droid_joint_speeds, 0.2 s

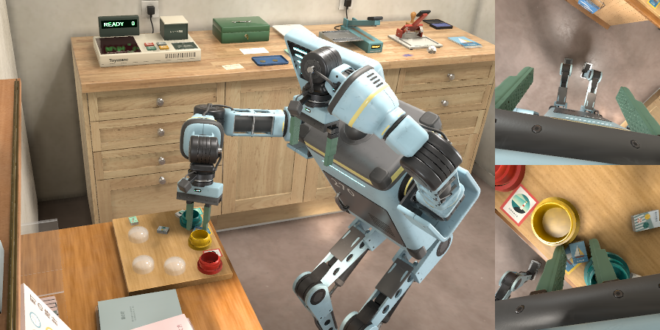R joints 131 28 -81 87 -90 87 19, 610 -100 39, 19 18 -97, 66 -75 -1, 30. L joints 170 22 -83 82 130 -115 73, 421 97 308, 0 0 -100, 0 -100 0, 110. Torso joints 258. Camera 1266 950 934, -53 -69 -49, -81 59 5

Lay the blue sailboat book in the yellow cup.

[0.00, 0.00, 0.00, 0.00, 0.00, 0.00, 0.00, 0.74, 0.00, 0.00, 0.00, 0.00, 0.00, 0.00, 0.00, 0.00, 0.000]
